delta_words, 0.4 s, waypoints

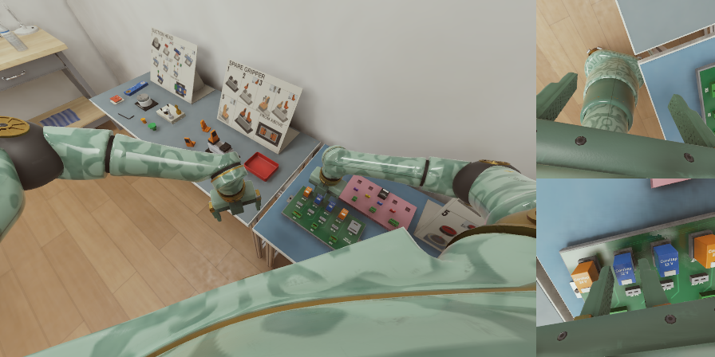R 197 631 348, 1 100 0, 78 0 -62, 31. L -90 543 246, 0 100 0, 95 0 30, 110. Base. Camera 700, 0 83 56, 100 0 0

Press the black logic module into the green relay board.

R right 60 up 29 away 8 tipaway 0 open 9 L right 0
